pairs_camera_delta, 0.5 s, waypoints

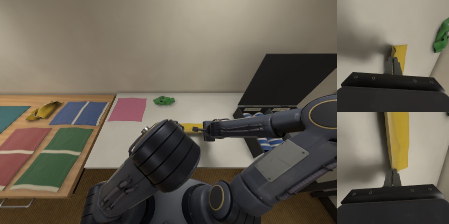R 226 128 725, 0 22 98, 0 -98 22, 2. L 29 128 725, 0 21 98, 0 -98 21, 2. Base. Head 0 49. Camera 686, 0 -66 -75

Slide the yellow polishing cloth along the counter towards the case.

R: position x=+0 y=+46 z=-7 rotation rx=+9.8 ry=-0.2 rz=+0.0 grip=-2 | L: position x=+1 y=+47 z=-8 rotation rx=+8.9 ry=-0.3 rz=-0.4 grip=-2 | base forward=+0 left=+0 turn_left=+0.0 | head pan=-0.2 tilt=+0.0
